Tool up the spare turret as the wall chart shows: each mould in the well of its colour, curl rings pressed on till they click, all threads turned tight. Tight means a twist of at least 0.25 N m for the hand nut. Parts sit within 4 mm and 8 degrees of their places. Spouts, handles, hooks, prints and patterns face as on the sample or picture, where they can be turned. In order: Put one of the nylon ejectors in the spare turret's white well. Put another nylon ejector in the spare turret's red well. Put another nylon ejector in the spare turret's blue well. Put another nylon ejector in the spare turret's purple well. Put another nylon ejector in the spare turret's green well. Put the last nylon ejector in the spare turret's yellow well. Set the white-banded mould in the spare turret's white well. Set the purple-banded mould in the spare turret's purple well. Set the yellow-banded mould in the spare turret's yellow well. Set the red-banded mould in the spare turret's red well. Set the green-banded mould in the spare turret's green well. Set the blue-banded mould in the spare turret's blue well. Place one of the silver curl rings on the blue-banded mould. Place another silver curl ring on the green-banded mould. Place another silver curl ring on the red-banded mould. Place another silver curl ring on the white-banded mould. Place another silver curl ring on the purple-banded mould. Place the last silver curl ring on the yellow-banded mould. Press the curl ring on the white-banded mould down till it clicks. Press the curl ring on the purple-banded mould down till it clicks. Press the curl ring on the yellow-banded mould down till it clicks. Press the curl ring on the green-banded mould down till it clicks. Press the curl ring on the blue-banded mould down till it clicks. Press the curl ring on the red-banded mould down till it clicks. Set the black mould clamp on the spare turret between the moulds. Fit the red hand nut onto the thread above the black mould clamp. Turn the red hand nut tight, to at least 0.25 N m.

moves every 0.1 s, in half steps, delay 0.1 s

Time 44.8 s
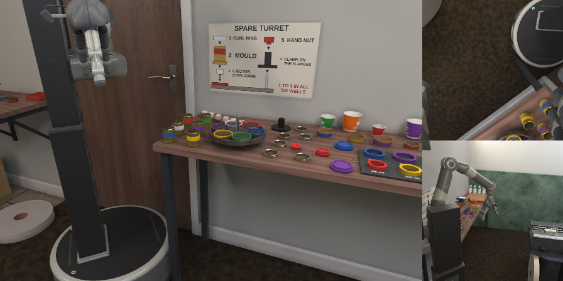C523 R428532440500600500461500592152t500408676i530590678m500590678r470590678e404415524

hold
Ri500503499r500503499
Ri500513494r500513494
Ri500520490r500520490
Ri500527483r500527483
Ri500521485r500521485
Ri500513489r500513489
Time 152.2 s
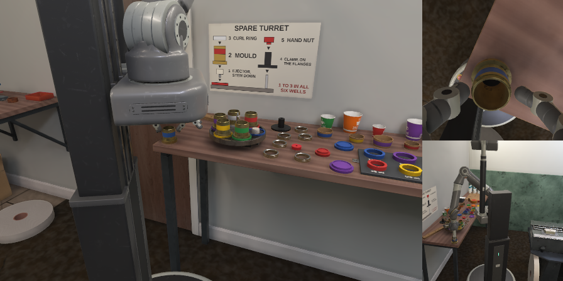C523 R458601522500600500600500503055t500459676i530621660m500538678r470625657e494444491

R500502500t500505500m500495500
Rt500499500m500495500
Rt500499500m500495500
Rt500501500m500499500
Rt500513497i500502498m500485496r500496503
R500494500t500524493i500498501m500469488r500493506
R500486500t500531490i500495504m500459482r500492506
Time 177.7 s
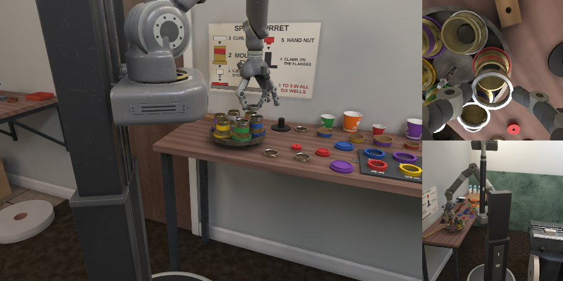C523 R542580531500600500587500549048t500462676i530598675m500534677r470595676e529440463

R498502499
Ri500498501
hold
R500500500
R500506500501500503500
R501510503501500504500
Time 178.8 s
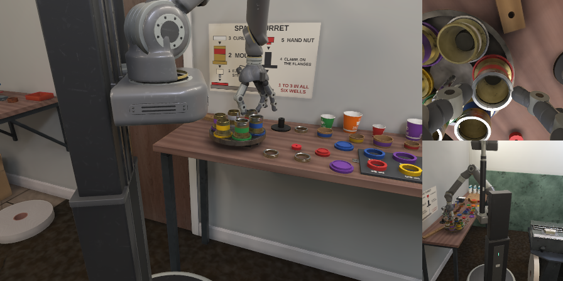C523 R541585532498600500587502549048t500462676i530594677m500534677r470595676e531443465

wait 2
R500500500t500509498m500486497
R500498500t500499500m500499500
R500496500t500498500m500501500
R500492500t500498500m500502500
R500482500t500497500m500503500
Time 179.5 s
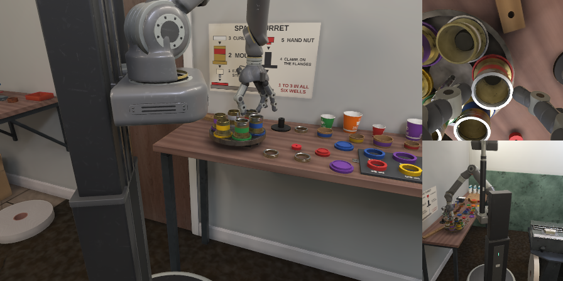C523 R541585532498600500587501549052t500460676i530594677m500536678r470595676e531443465

R501474498t500496500i500509496m500505500r500509496
R501480498i500517491r500519490
Ri500520487r500520488
Ri500519487m500502500r500516489
Ri500514490r500512491
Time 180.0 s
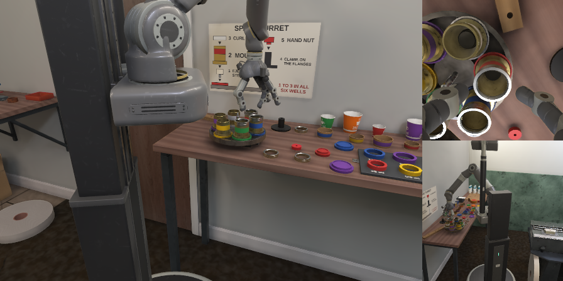C523 R541581532498600500587501549061t500457676i530609669m500541678r470611668e530441463

R498498499t500496500i500509493m500504500r500509493
R501490492500498500500t500492500m500508500
R507478481500494500500t500493500m500507500
R514468454500484500500i500503497r500501499
R522466425500472500500i500503497
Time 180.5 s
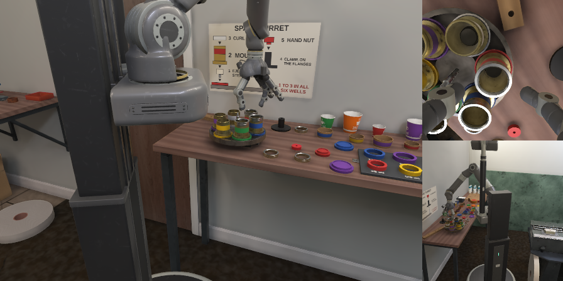C523 R542578531498600500586501551073t500451676i530622659m500547678r470624658e529439461

R529488400500464500500e509472427
R535516385499460497500i500504497e519484428
R536548381499458497500e527500442
R534568387500458500500i500502498
R527580406500466500500
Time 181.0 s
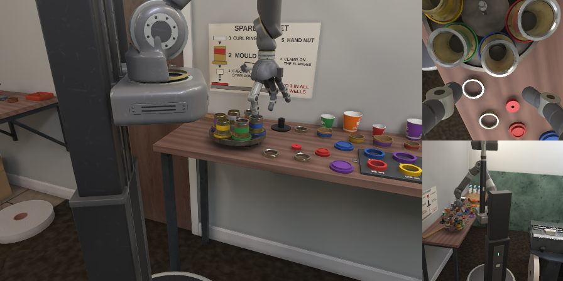C523 R550579504500600500564500577076t500449676i530624657m500549678r470624657e533433443

R521584429498476499500
R512580462498486499500
R503568486
R501544496
R501522498
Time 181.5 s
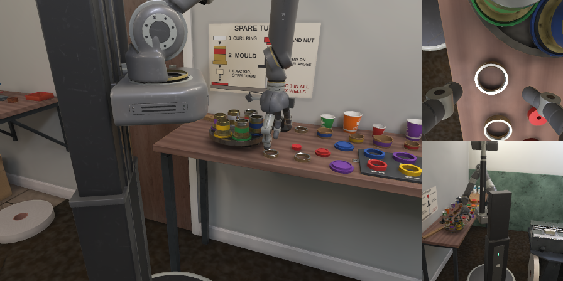C523 R555601487499600500547500588076t500449676i530625657m500549678r470624657e543443443

R500508500501500498500
hold
hold
hold
R502506501t500504500m500496500
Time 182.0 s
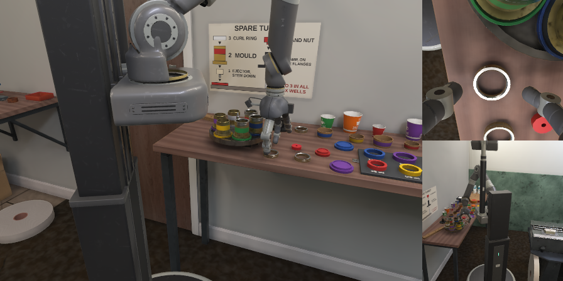C523 R555604487500600500547500588076t500449676i530625657m500549678r470624657e544445446

R503514499t500505500m500495500
R501520498t500505500m500495500
R500522500t500505500m500495500
R500520500t500505500m500495500
R500514500t500505500m500495500
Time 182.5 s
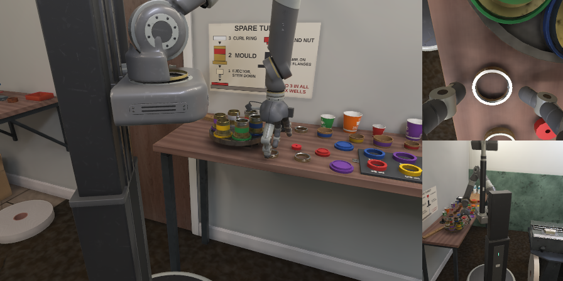C523 R555608487500600500547500588066t500454676i530625657m500543678r470624657e545448449

R500506500t500505500m500495500
R500502500t500505500m500495500
Rt500505500m500495500
Rt500505500m500495500
Rt500501500m500499500
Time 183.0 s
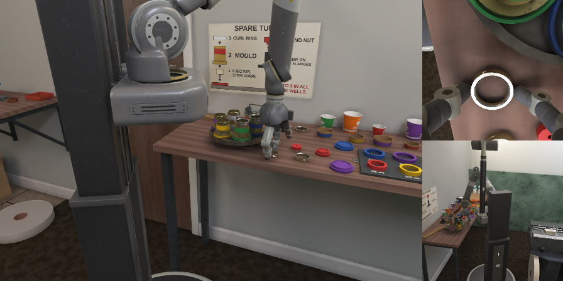C523 R555610487500600500547500588053t500460676i530625657m500536678r470624657e546449450

Rt500506499i500497503m500490498r500498502
R500500500t500513497i500493506m500480495r500493506
R500492500t500518495i500493506m500473491
R502476501i500492506m500475492r500492506
R502446501t500519495i500492506m500474492r500492506
R500420500i500492506r500492506
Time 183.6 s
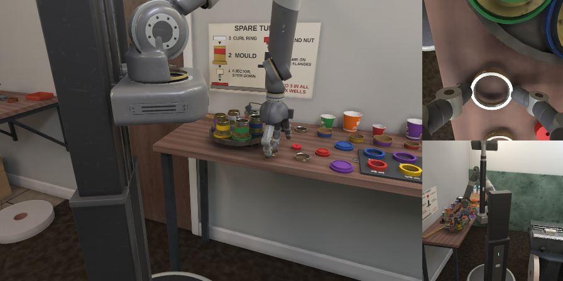C523 R555608487500600500547500588048t500462675i530617663m500533677r470617663e545448449

R495406507500498500500i500492505r500492505
R490404518i500492505r500492505
R475406546499494502500i500492505r500493504e459456473
R457412574499490502500i500492505r500492504e461466497
R442436596500488500500e471484528
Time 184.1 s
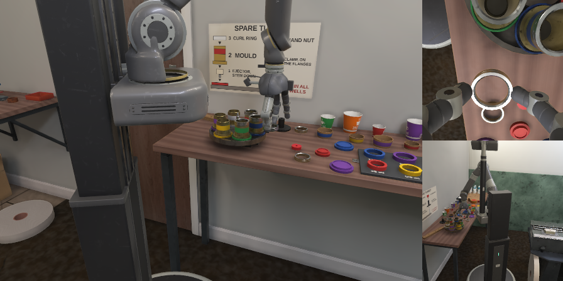C523 R552583492500600501545499589048t500462675i530605671m500533677r470605671e534433437

R433464610500488500500i500497501r500494503
R431484616499486502500r500494503
R434496614499486502500i500499500
R436502609500486500500i500497501
R439504599502488501500
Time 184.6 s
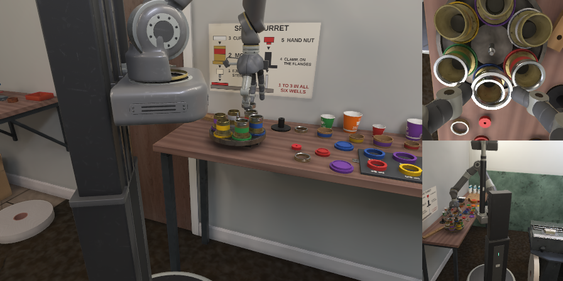C523 R535573521500600500534500594048t500462675i530599675m500533677r470595676e529434452

R454518575502492501500i500496501
R472534548502494501500
R488534521
R495522507
R498510499
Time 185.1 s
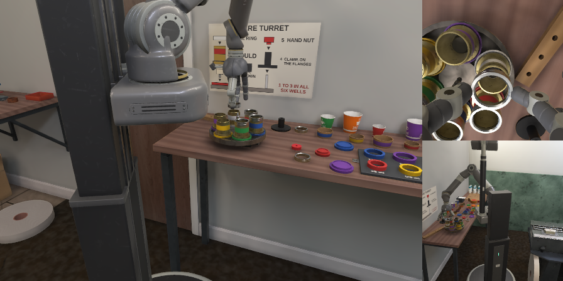C523 R524579539500600499526501596048t500462675i530594676m500533677r470595677e529443467

hold
hold
hold
R501506498
R502512501
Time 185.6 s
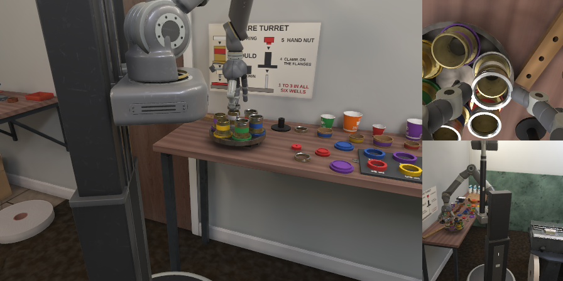C523 R524581539500600500526500596048t500462675i530594676m500533677r470595677e529443468

R502516501
R500516500
R498514499
R500508500
R500504500
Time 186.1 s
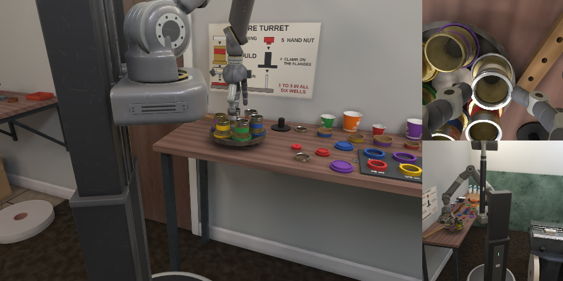C523 R524585539500600500526500596048t500462675i530594676m500533677r470595677e530445470

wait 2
R500500500t500514497m500480495
R501498498t500505499m500493499
R501496498t500499500m500501500
R500492500t500498500m500502500
R500482500t500497500m500502500
R500474500t500496500m500503500e501492485
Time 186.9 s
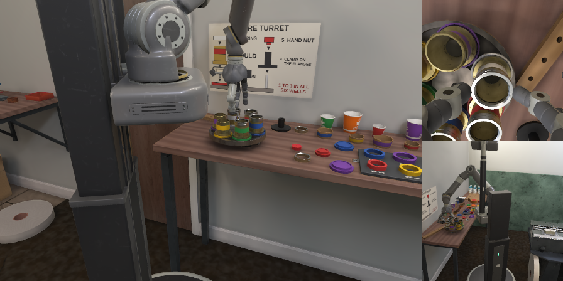C523 R524584539500600500526500596052t500460676i530594676m500536678r470595677e530445469

R500482500i500513493m500505500r500515492e504496489
R501494498i500517491r500522487e501498496
Ri500521488m500503500r500522486
Ri500514491r500515489
R501496498t500496500i500511492m500504500r500509493
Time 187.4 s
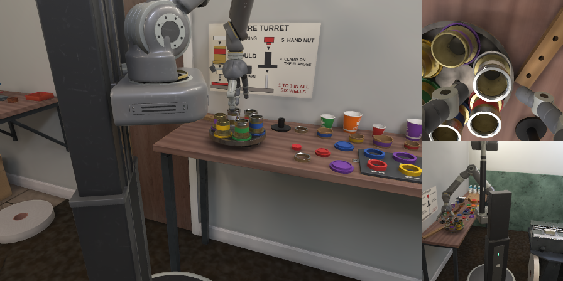C523 R524581539500600500526500596060t500457676i530611667m500541678r470614665e530444467

R506486494500496500500t500492500i500508493m500508500r500506495
R516478485500492500500i500506495
R537478462500480500500i500504497
R559482436500468500500r500501499
R579490416498460499500
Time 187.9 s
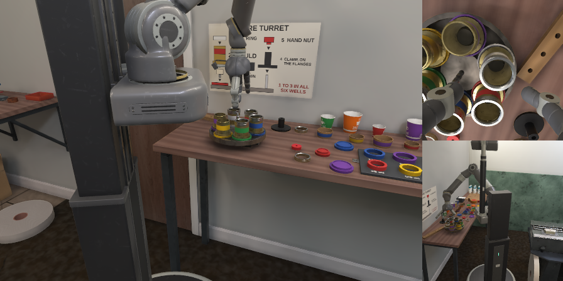C523 R528577535500600500519500598075t500450676i530624657m500548678r470624658e531441462

R587498406498456499500
R590502402500454500500
R591502401500452500500
R591502399498452499500
R591508401498452499500e531512418
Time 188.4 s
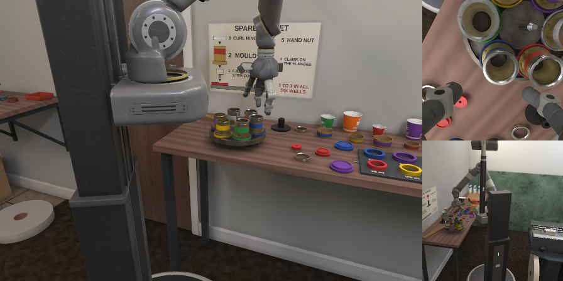C523 R552576510500600501476499597076t500449675i530625657m500549678r470625657e538437440

R590528402498454499500
R589552406498454499500
R576572419498460499500
R559584436500470500500
R535584461501482498500
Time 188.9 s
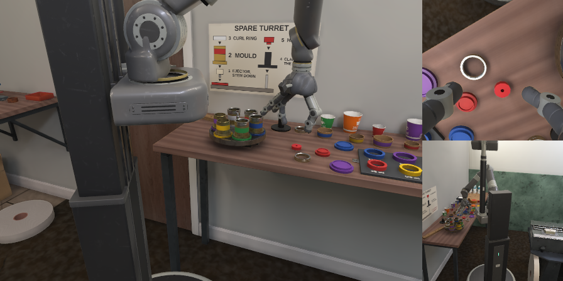C523 R576586484499600500437499578076t500449675i530625657m500549678r470625657e549446421

R515576486499492497500
R503550499
R499526502
R498508499501500498500
hold
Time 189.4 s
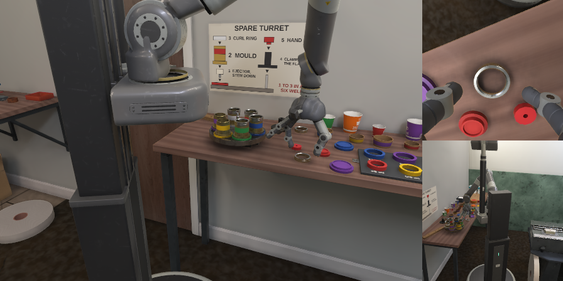C523 R580603479500600500431500572076t500449675i530625657m500549678r470625657e557457422

R500500500
hold
Rt500504500m500496500
R500506500t500505500m500495500
R500514500t500505500m500495500
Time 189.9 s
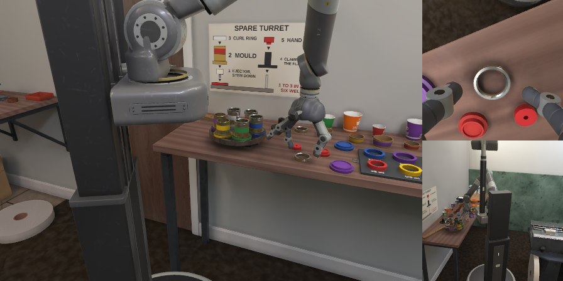C523 R580604479500600500431500572075t500450676i530625657m500548678r470625657e557457422

R500522500t500505500m500495500
R500526500t500505500m500495500
R500520500t500505500m500495500e509518499
R500514500t500505500m500495500e507514498
R500508500t500505500m500495500
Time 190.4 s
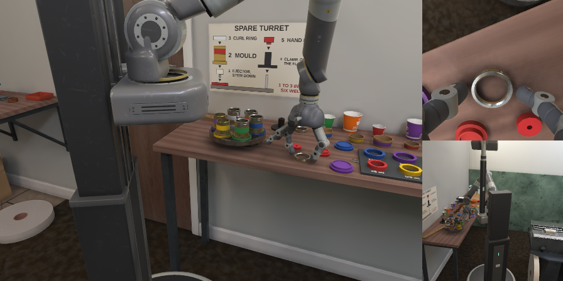C523 R580609479500600500431500572060t500457676i530625657m500540678r470625657e559461423

Rt500505500m500495500
Rt500505500m500495500
Rt500505500m500495500
Rt500505499i500498502m500491498r500498502
Rt500511497i500494505m500480495r500494505
Rt500516496i500493506m500472492r500493506
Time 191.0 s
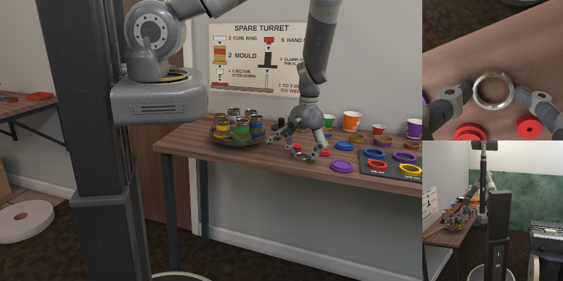C523 R580610479500600500431500572051t500463676i530624657m500537678r470624657e559461423

R502494501t500516496i500492506r500492506
R500482500t500518495i500492506m500473492r500492506
R499454502i500492506r500492506
R494428506i500492505r500492505
R475412517i500492505r500492505
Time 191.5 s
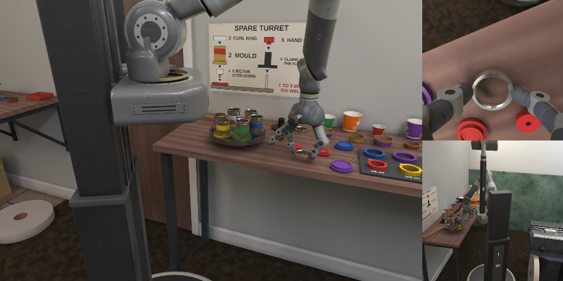C523 R581605479500600500431500572048t500463675i530613667m500535677r470613667e557458422

R455408531i500492505r500492505
R429408549i500492505r500492505
R410414561499502502500
R400430566e453452530
R397450569499502502500e463468538
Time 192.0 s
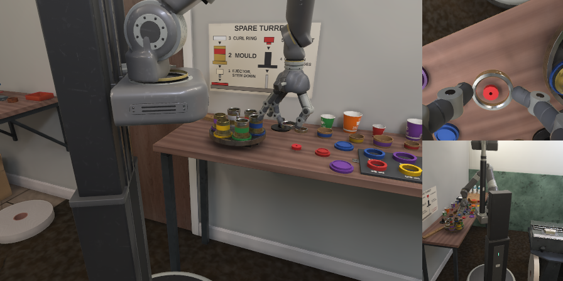C523 R566580489501600500431500573048t500463675i530601674m500535677r470601674e544440424

R399474570e474480550
R399492570500502500500e481492559
R397500569e484500564
R397502569e483502566
R399502570501502503500e482506568
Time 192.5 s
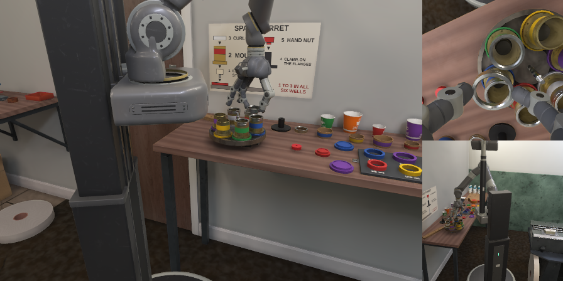C523 R537574509501600500432501574048t500463675i530600675m500535677r470600675e536435438

R402506567
R413520558
R428534547
R453532530
R479522516
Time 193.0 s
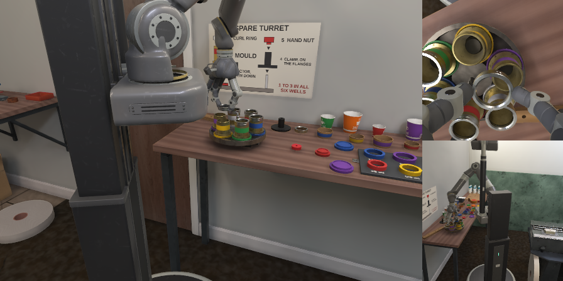C523 R512578525500600499433501574048t500463675i530600675m500535677r470600675e531439459

R492510504502500501500
hold
hold
hold
R500504500
